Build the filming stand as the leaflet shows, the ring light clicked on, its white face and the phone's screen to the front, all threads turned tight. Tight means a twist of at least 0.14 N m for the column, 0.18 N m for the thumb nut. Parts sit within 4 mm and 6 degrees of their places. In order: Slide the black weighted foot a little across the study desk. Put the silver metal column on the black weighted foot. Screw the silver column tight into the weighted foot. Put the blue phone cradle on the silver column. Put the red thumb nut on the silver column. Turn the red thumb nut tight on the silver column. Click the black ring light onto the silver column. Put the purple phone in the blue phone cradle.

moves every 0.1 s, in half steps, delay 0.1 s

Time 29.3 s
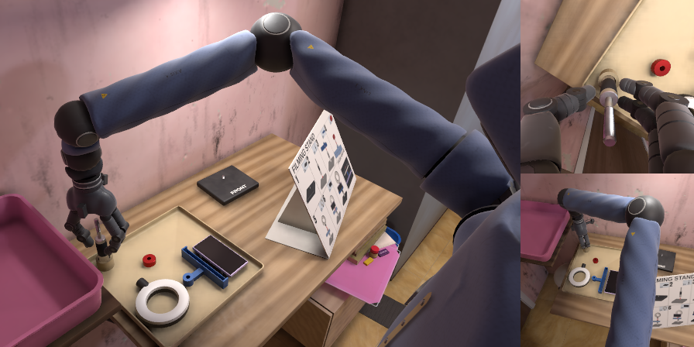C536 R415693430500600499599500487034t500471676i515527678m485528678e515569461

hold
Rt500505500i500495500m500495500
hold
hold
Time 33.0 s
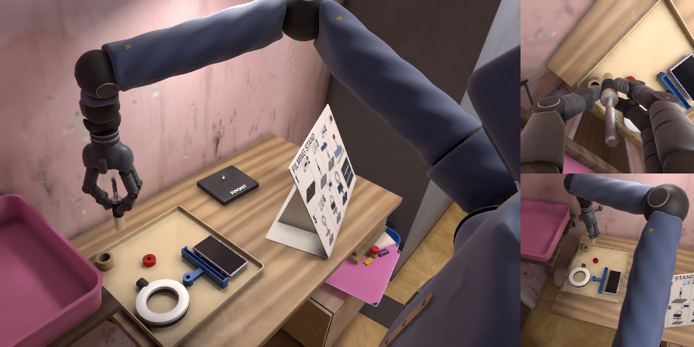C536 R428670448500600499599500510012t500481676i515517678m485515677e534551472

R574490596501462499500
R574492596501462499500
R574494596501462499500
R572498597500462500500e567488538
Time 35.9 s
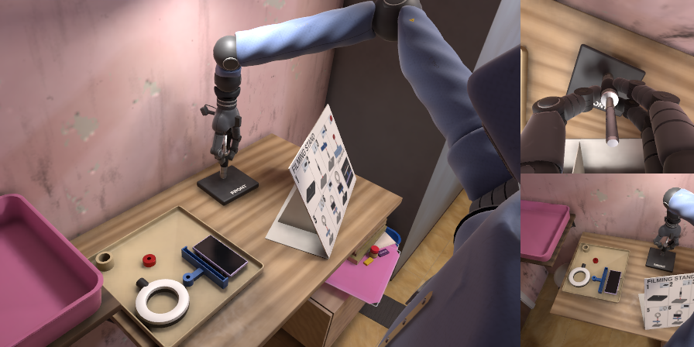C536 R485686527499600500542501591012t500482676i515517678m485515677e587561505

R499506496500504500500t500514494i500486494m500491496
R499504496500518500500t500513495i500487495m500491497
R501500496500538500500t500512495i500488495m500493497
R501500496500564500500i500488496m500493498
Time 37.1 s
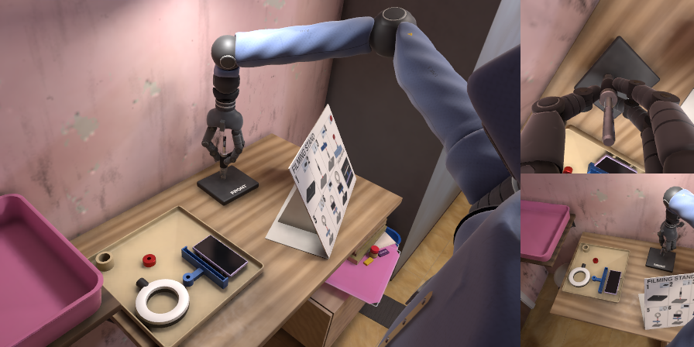C536 R484687527499600501596501472013t500480676i515517678m485514677e589575510

R503500497499602499500e494528506
R503500497500602500500
R506500497500600500500
R506500497500602500500e500528506
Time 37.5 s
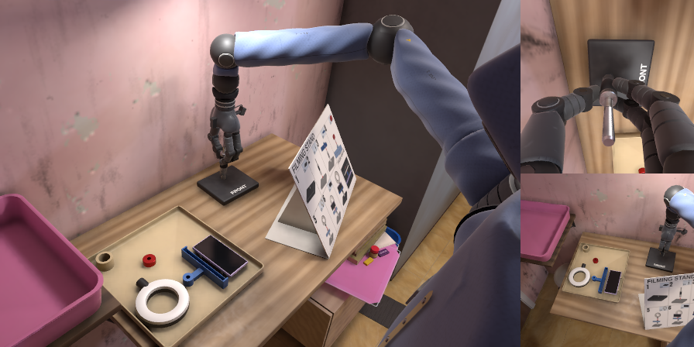C536 R484687527500600501561501421013t500480676i515517678m485514677e589578510

R506500497500602500500i500491497m500496499
R504500496499602499500e494522503
R504500496499602499500
R506500494499598499500
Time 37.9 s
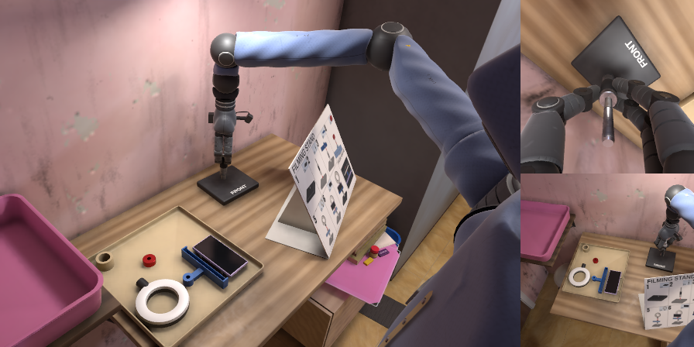C536 R484687527500600500483500401013t500480676i515517678m485515677e589583512

R506500494500594500500i500490496e497516503
R506500494500594500500m500495498e497504500
R504500493500594500500e497504500
R504500493499594499500e494494497
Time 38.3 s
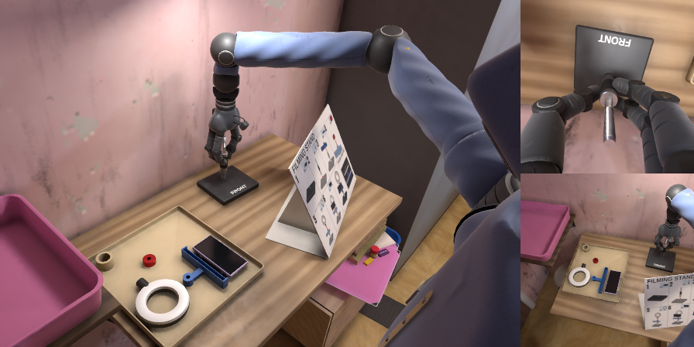C536 R484687527501600500425501434013t500481676i515517678m485515678e590584512

R504500493499596499500e496498499
R504500493500600500500e499510501
R502500493500598500500
R502500493500596500500e496512501
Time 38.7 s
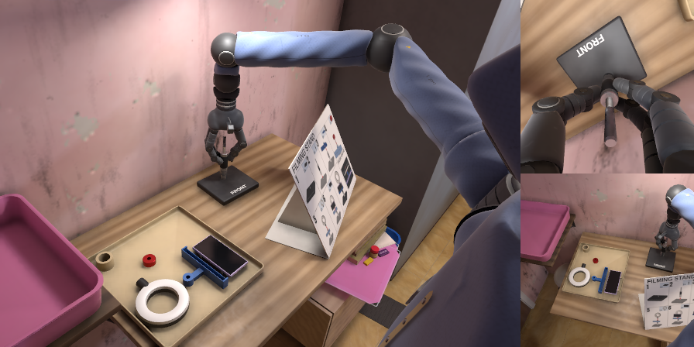C536 R485687527501600500401501489013t500481676i515517678m485515678e590584512

R502500493500594500500e496496499
R502500493500598500500
R500500494500600500500e499510501
R500500494499592501500e493482496
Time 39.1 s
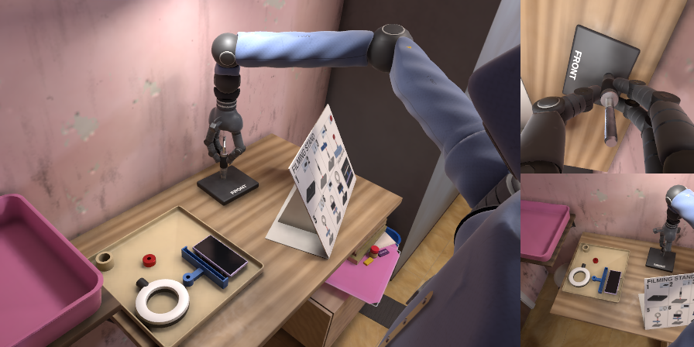C536 R485687527500600500422500562013t500481676i515518678m485516677e591584512

R500500494499576501500e492452489
R501500496500544500500
R501500496500518500500
hold
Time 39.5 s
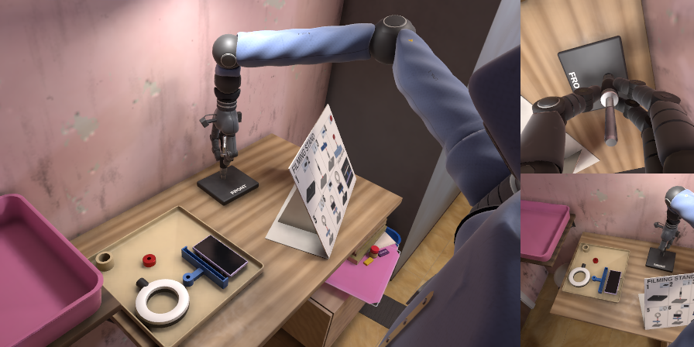C536 R485687526500600499455500589013t500481676i515518678m485516677e590578510

hold
R501500496500498500500t500507497i500492497m500496499e489494497
R501500496500496500500t500502499i500498499m500499499e489484494
R501500496500490500500t500499500i500501500m500501500e487480493
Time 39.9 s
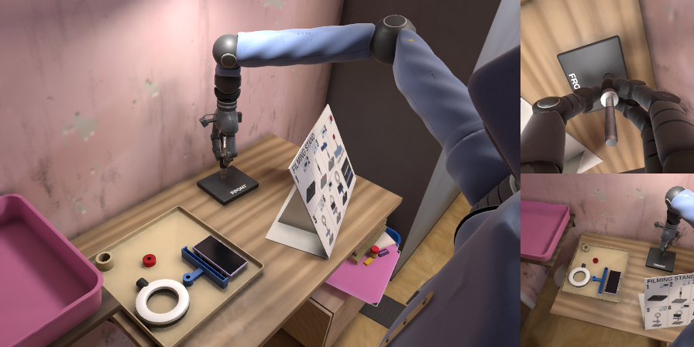C536 R485687526500600499456501590013t500481676i515518678m485515677e590575510

R501500496500480500500t500498500i500502500m500502500e489486494
R501500499500454500500t500496500i500503500m500504500
R501498499500426500500t500495500i500504500m500506500
R501496499500410500500i500504500m500507500
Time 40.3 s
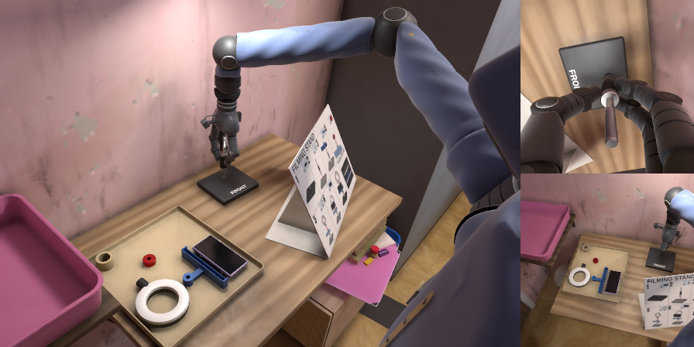C536 R485688527500600499436501577019t500478676i515521678m485518677e589572509

R501494499501404499500m500505501
R500496497501400499500
R499496499500398500500t500499500e482480490
R500496500500396500500
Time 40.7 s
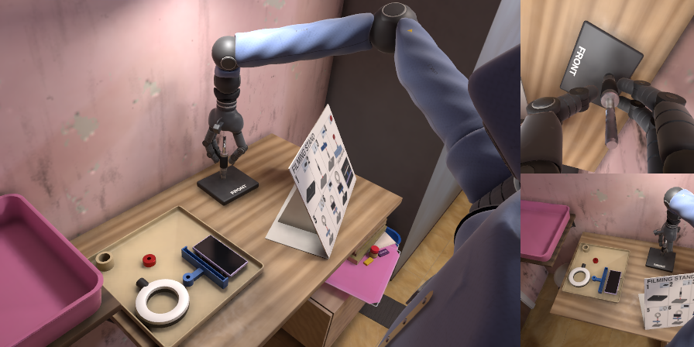C536 R485687527501600499401501517027t500475676i515524678m485524678e587568507

R500496500500396500500e483478488
R500496500500396500500
R497494500500398500500e480474486
R499496499501396499500
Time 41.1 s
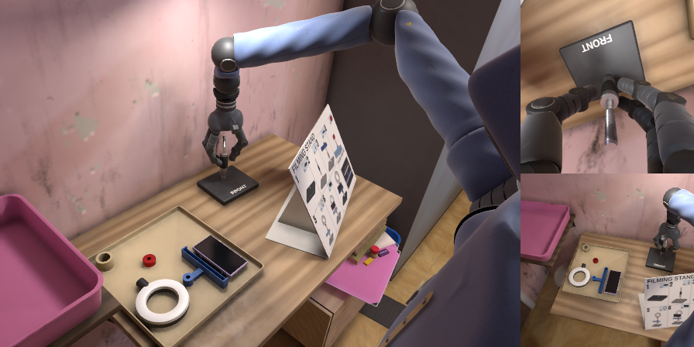C536 R485687527501600499416500445028t500474676i515525678m485524678e585562504

R497496497501398499500e480472483
R497496497500398500500
R499496499500396500500e483472483
R499496496500392500500
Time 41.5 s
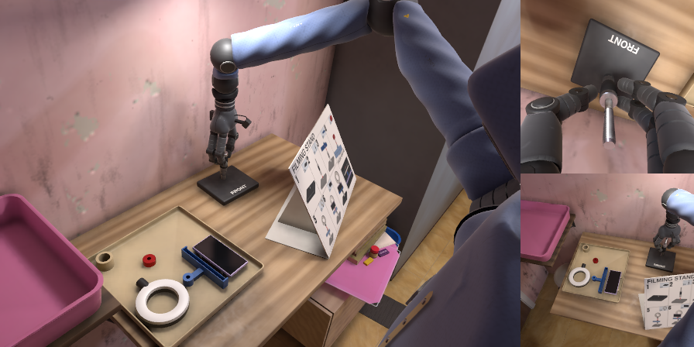C536 R484687528501600500476500403028t500474676i515525678m485524678e581555501

R499496496501392501500e480470480
R499496496500392500500
R499496496500394500500
R499496496500398500500e490492493
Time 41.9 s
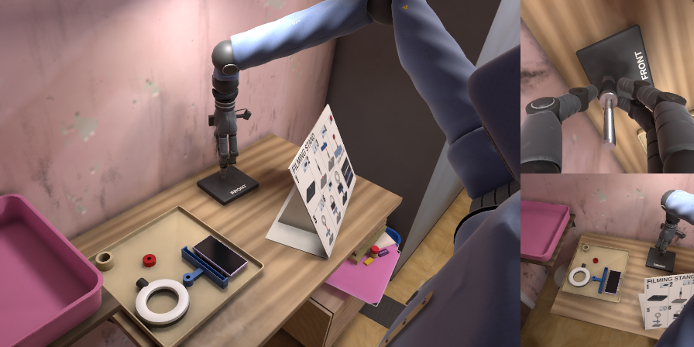C536 R484687527501600501543500410028t500474676i515525678m485524678e579549497

R499496496500400500500e499504501
R500496497500402500500e499508504
R500496494500402500500e500506503
R500496494500402500500e500506503
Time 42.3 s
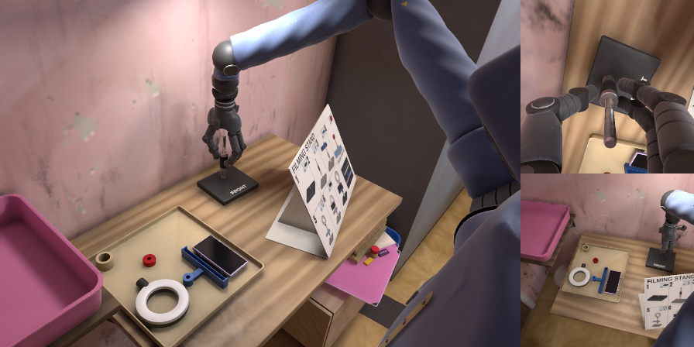C536 R484687527500600501593500462028t500474676i515525678m485524678e578547496

R500496494500400500500e500508503
R501496496500400500500e499508504
R503496494500402500500e499508504
R501496496500402500500e497508503
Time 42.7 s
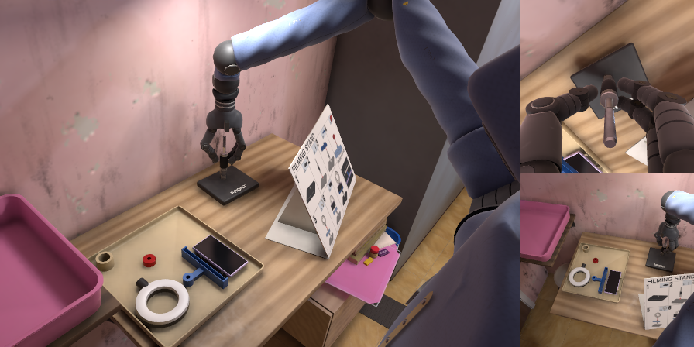C536 R484687527500600500591500541028t500474676i515525678m485524678e579547496

R501496496500400500500e497508503
R501496496500402500500e500512506
R501496496500410500500e510530519
R503498497500426500500e515548527
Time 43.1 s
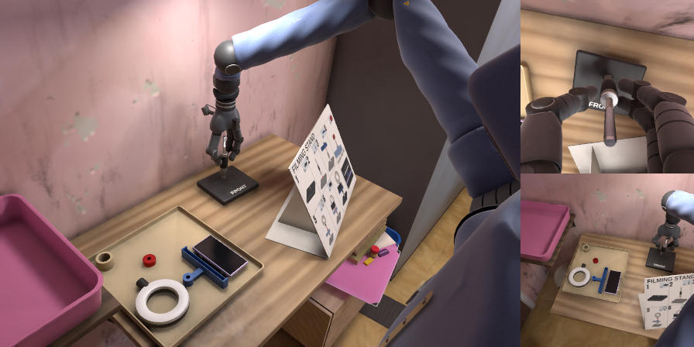C536 R484687526500600500543501590028t500474676i515525678m485524678e580549498

R503498500500456500500
hold
R499494496
hold
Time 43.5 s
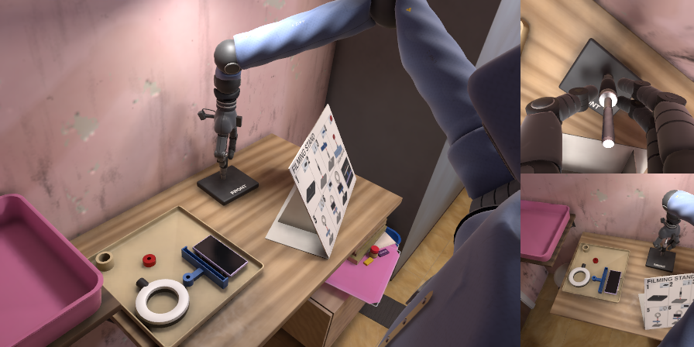C536 R484687527500600499517501599028t500474676i515525678m485524678e582552500

hold
Ri500499500m500499500
Rt500504500i500495500m500495500
hold
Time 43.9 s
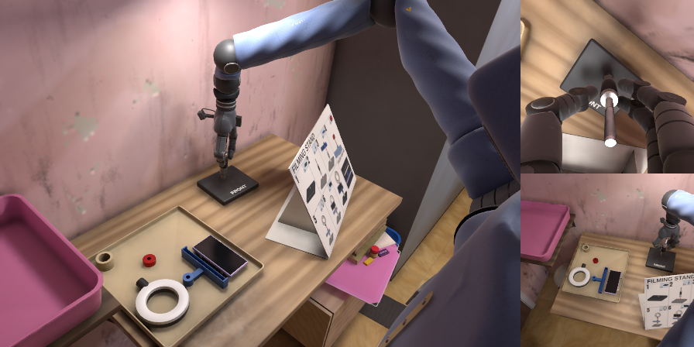C536 R484687526500600499518501598027t500474676i515524678m485524678e582552500

Rt500504500i500495500m500495500
Rt500504500i500495500m500495500
Rt500504500i500495500m500495500
Rt500504500i500499500m500495500
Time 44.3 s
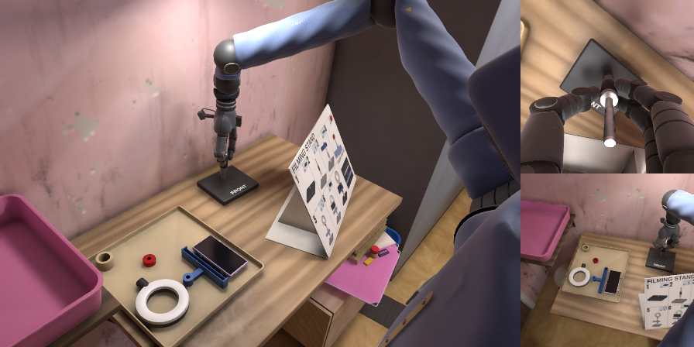C536 R484687526500600499518501598018t500479676i515519678m485519678e582552500

Rt500501500i500499499m500499499
Rt500504498i500495498m500496498
Rt500508497i500492497m500493497
hold
R500496497500510500500m500494498e504526513
R500496497500528500500e507536518
R501496499500552500500t500508497m500493498
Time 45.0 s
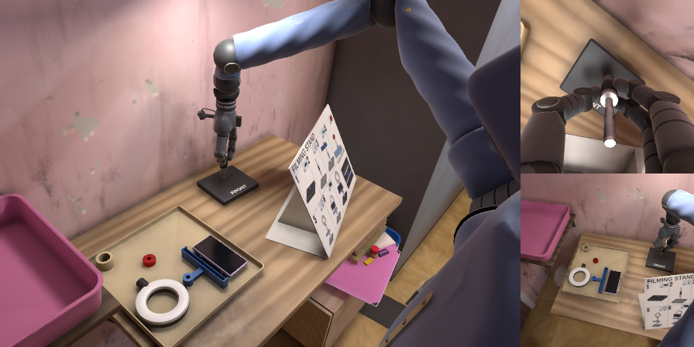C536 R484687526500600499523501597014t500481676i515517678m485516678e584555501

R500496497500576500500t500507497m500494498
R500496497500592500500t500508497
R500496497500600500500t500509497i500493498m500493498
R500496497500602500500t500511496i500491497m500492497e500532511
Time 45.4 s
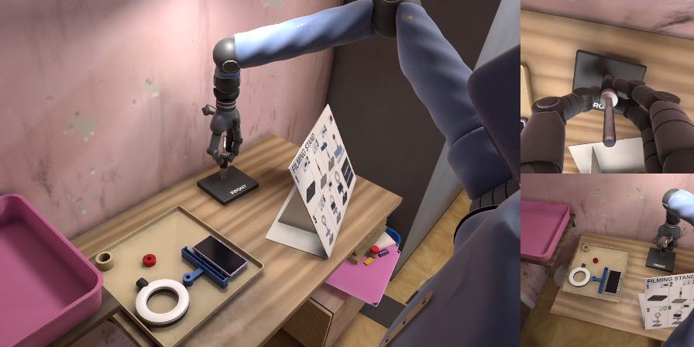C536 R484687526499600499565501576014t500480676i515517678m485516678e585560504

R501496499501602499500
R500496497501604499500i500492497
R501496499500604500500
R501496499500606500500
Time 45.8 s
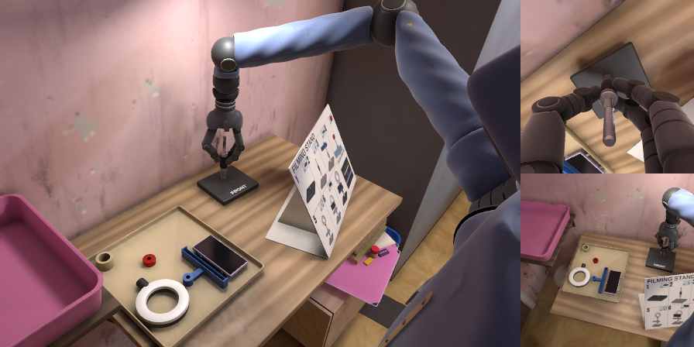C536 R484687527500600500599500513013t500480676i515517678m485515678e587566506

R501496499500604500500e497528508
R501496499500602500500
R503496497500604500500
R503496497500604500500
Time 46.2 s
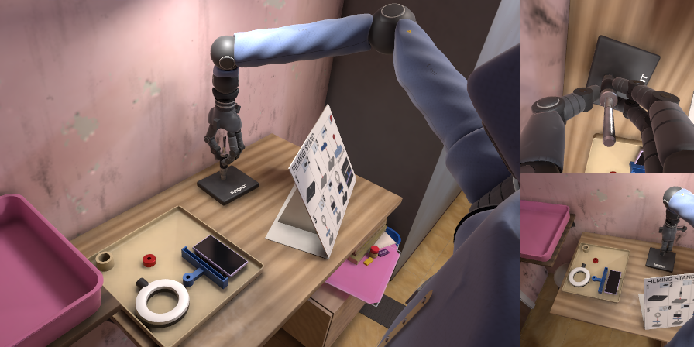C536 R484687527500600500575500434013t500480676i515516678m485515678e588573509

R503496497500604500500e494526506
R503496497500604500500
R504496496501604499500
R504496496500604500500e494528506
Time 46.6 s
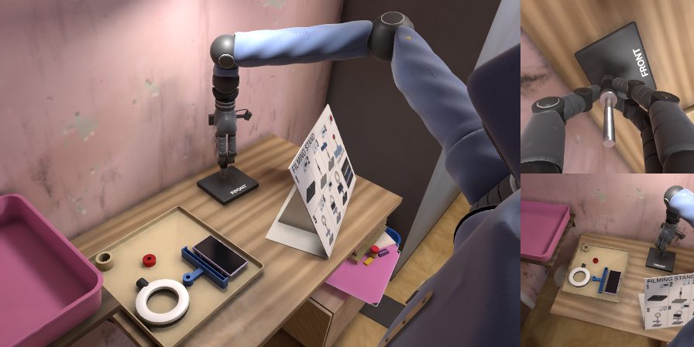C536 R484687527500600500509500400013t500480676i515516678m485515678e589578510

R504496496500604500500
R504496496500602500500
R504496496500600500500e496524504
R503496494500598500500
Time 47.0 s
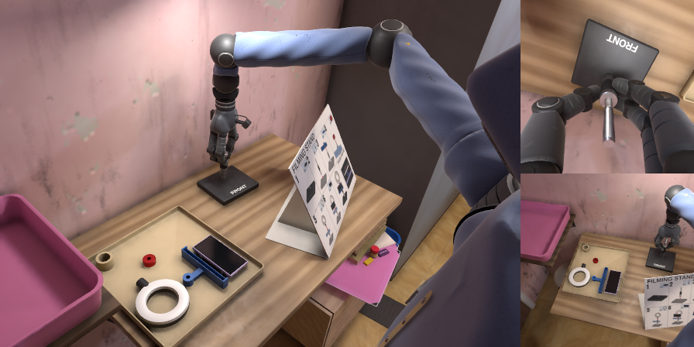C536 R484687527501600500447501415013t500480676i515516678m485515678e589581511

R503496494500598500500
R503496494500596500500e497520503
R502496493500594500500e494506500
R502496493500592500500
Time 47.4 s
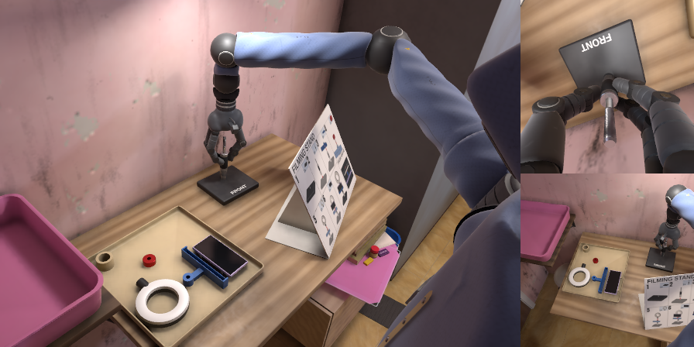C536 R485687527501600500404501471013t500481676i515517678m485516678e590585512

R500496494500592500500e494506500
R500496494500592500500e494492497
R500496494500588500500e492466491
R500496494500582500500e490448487
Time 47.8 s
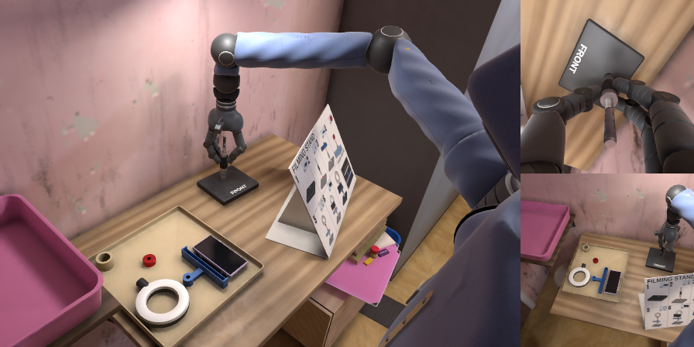C536 R485687527501600499410501544013t500481676i515517678m485516678e590582511

R500496494500560500500e490454487
R500496497500528500500
R500496497
hold
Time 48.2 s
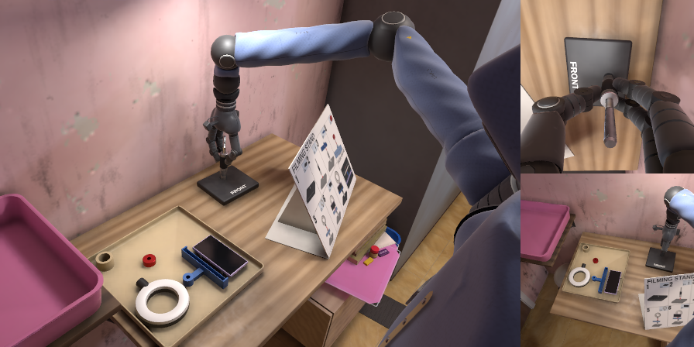C536 R485687527501600499430501572013t500481676i515517678m485516678e589575510

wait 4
R499494496
hold
hold
Rt500508497i500494498m500494498e496496499
R500496497500498500500t500502499i500498499m500498499e493488496
